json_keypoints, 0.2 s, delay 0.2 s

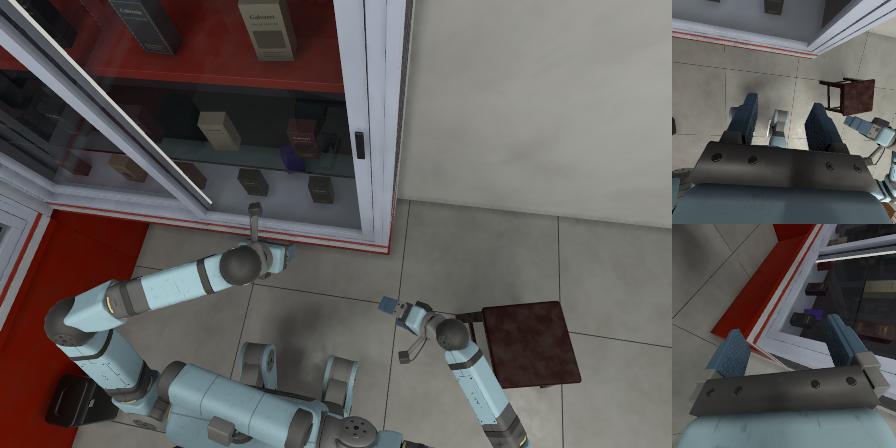R 396 -344 1033, 26 81 -52, 19 48 85, 94. L 464 -58 1257, 47 -7 -88, -5 -100 6, 60. Camera 235 -328 2116, 33 16 -93, 17 -98 -10
{"right": {"points": [364.5, -442.0, 1095.5, 384.9, -371.8, 984.6, 406.6, -316.7, 1082.1]}, "left": {"points": [407.8, -49.5, 1362.8, 462.4, -97.9, 1259.6, 466.5, -18.7, 1255.2]}}

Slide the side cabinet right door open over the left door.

{"right": {"points": [391.1, -401.6, 1005.0, 423.2, -294.7, 932.9, 453.6, -290.6, 1042.7]}, "left": {"points": [403.7, -79.4, 1369.7, 478.3, -127.1, 1280.7, 484.5, -53.9, 1277.0]}}
